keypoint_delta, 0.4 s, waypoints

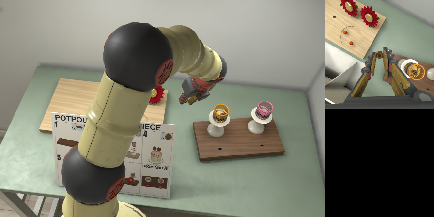R 102 900 697, -17 93 33, 91 2 42, 18. Base. Camera 1135, 2 81 59, 100 -2 0

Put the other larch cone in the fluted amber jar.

R563500504530507502525507479 B500500500
